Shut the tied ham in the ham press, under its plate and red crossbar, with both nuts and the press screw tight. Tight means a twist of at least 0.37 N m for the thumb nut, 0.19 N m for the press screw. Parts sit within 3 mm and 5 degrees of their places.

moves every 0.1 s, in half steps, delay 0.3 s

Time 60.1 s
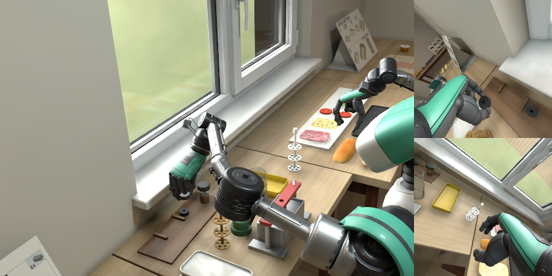C527 R609662591501600500431501572044t515518624i523576625m506577625r490540566l478539560e700653562 L476681530499600500579501562013t515473624i515434625m506456567r490460559l479460554e512637462

L603456458498514497500m500499498r499499499l500499499e541422455
L604462456498514497500e534440458
L607476457498514497500e522462462
L607490457499514498500r500498499e515474469
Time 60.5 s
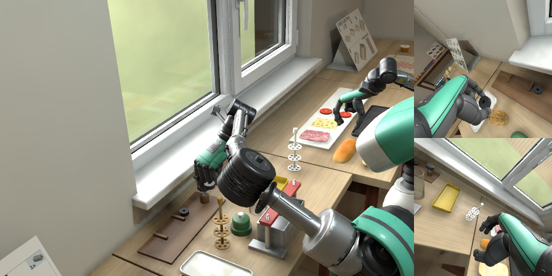C527 R609662590501600500431501572044t515518624i523576625m506577625r490540566l478539560e700653562 L496669522498600501584501554013t515473624i515434625m506456564r490459557l479459552e517620451

L603516458499514498500e509486479
L592540463499514498500e505494489
L564560476499510498500e498504504
L537568486e492510513
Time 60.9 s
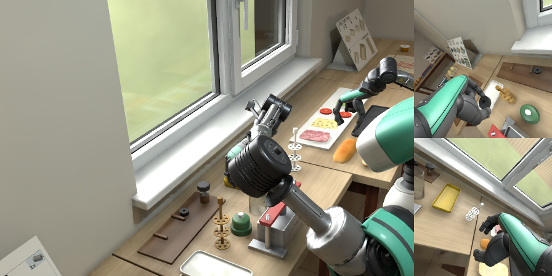C527 R609662590501600500431501572044t515518624i523576625m506577625r490540566l478539560e700653562 L518664514499600501589500545013t515473624i515434625m506455562r490458556l478458551e522610443

L515558494e491512514
L504540499e493510510
L500522500e496506505
hold
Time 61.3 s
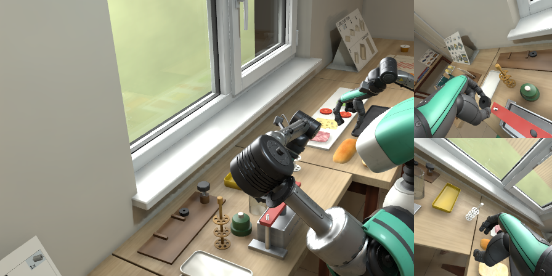C527 R609661590500600500431501572044t515518624i523576625m506577625r490540566l478539560e700653562 L532674508499600500592501539013t515473624i515434625m506455562r490457556l478458551e522610443

hold
hold
hold
hold
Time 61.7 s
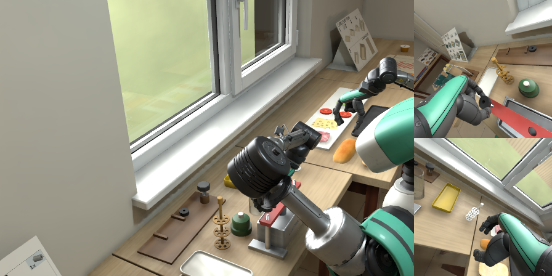C527 R609662591501600500431501572044t515518624i523576625m506577625r490540566l478539560e700653562 L532680508500600500592500539013t515473624i515434625m506455562r490457556l478458551e522612444

L503500500
L504504499
L504506499
L502510499
L500510500
L500510500
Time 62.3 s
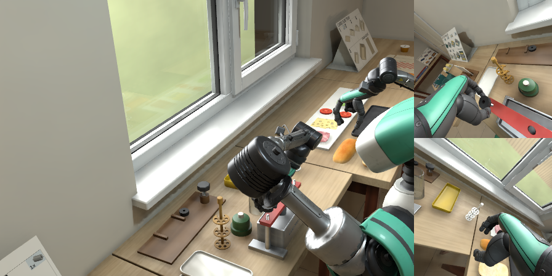C527 R609662590501600500431501572044t515518624i523576625m506577625r490540566l478539560e700653562 L533681508500600500592500539013t515473624i515434625m506455562r490457556l478458551e522612444

L500510500
L500510500
L500510500
L500510500
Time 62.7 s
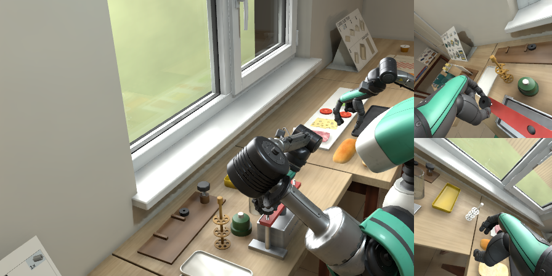C527 R609662590501600500431501572044t515518624i523576625m506577625r490540566l478539560e700653562 L533683508500600500592500539013t515473624i515434625m506455562r490457556l478458551e521612445

L500510500
L500510500500506500500
L502506499500534500500
L502502499502564499500
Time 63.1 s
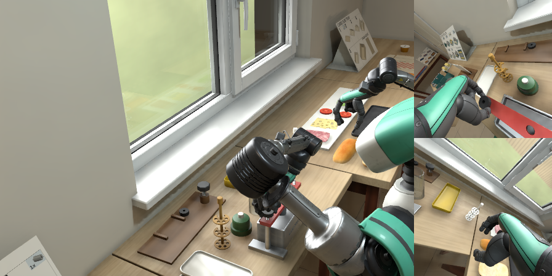C527 R609662590501600500431501572044t515518624i523576625m506577625r490540566l478539560e700653562 L533685508500600500592500539013t515473624i515434625m506455562r490457556l478458551e521613446

L500502500500582497500e475512434
L500502500499580498500
L502500499500550500500
L500502500500520500500
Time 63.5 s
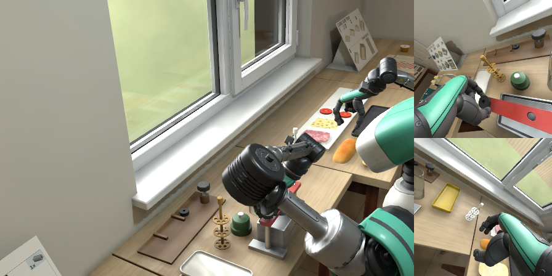C527 R609662591500600500431501572044t515518624i523576625m506577625r490540566l478539560e700653562 L533686508500600500600500510013t515472624i515433625m506455562r490457556l478458551e519614442

hold
hold
L500500500500500500500
hold
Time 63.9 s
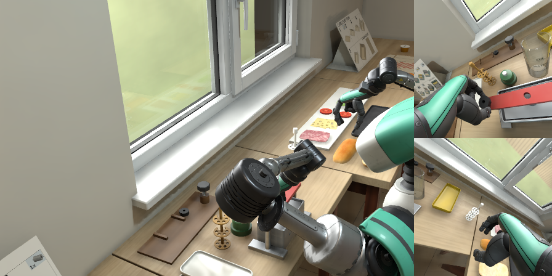C527 R609662590501600500431501572044t515518624i523576625m506577625r490540566l478539560e700653562 L533686508500600500598500479013t516473624i515433625m506455562r490457556l478458551e515617432

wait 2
R500500500
L500500500
Lt501489497i502511497
L500498500t500497499i500503499
L508496504t500501500i500499500
L533496518t500501500i500499500
L559498524t500502500i500499500
L569498509500500500500t500503500i501502499
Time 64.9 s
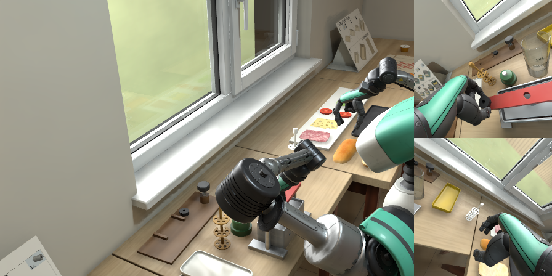C527 R609662590501600500431501572044t515518624i523576625m506577625r490540566l478539560e700653562 L533686508500600499598500479014t515473624i515433625m506455562r490457556l478458551e515617432

L562500480t500507500i501503499m500501502r500501502l500501501
L537498456t500513501i500494500m500501506r500502504l500501504e511486487
L508498447t500514501i500488501m500500507r500503505l500501503
L479500454i500490500m500499507r500501506l501501505
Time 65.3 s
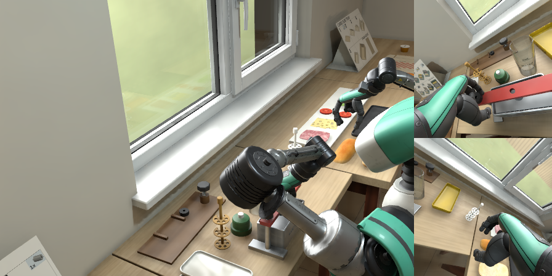C527 R608662591501600500431501572044t515518624i523576625m506577625r490540566l478539560e700653562 L542686512500600500598500479019t515475624i515425626m506455562r490457556l478458551e518614440

L460502472m500500506l500500503
L451500501t500502500i500494500r500500504l500500503
L456500527i500492500m500501503l500500502
L475500548i501492500r500500502
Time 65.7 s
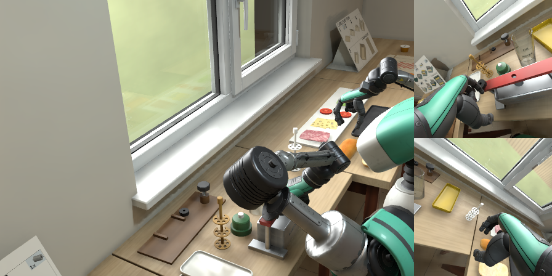C527 R609661590500600500431500572044t515518624i523576625m506577625r490540566l478539560e700653562 L545685503500600500598500479035t515488625i515420626m506456569r490460561l478460555e518613434

L504500554
L532498541r500500501l501500501e522482554
L549500516i500502500e525480541
L547498486i500503500l500501501e519482516
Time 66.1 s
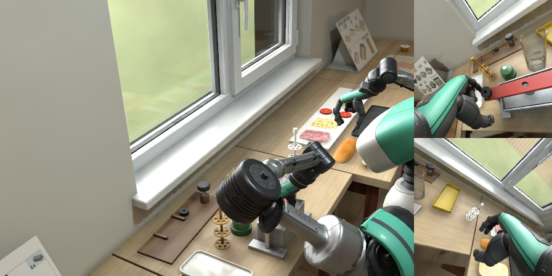C527 R609661590501600500431501572044t515518624i523576625m506577625r490540566l478539560e700653562 L537686505500600500598500480040t515490625i514413625m506457574r490460565l478460558e516616432

L532500462i499505501l500501501
L505498449i499506501
L480500445i496504500
L455500466
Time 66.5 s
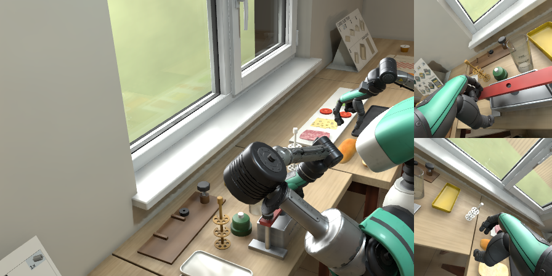C527 R609662591501600500431501572044t515518624i523576625m506577625r490540566l478539560e700653562 L545686510500600500598500479042t515490625i516411625m506457574r490460566l479460559e520613441

L446502494i497495499
L456500527i499495500
L475500548i500493500
L508500551i501496500
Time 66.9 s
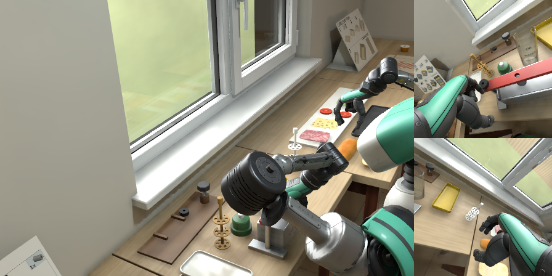C527 R609661590500600500431500572044t515518624i523576625m506577625r490540566l478539560e700653562 L543685501500600500598500479037t515490625i515421626m506457574r490460566l479461560e517615432

L532500541e522482554
L547498513i501500500e524480540
L548498485i501503500e520482517
L533500461i501505500
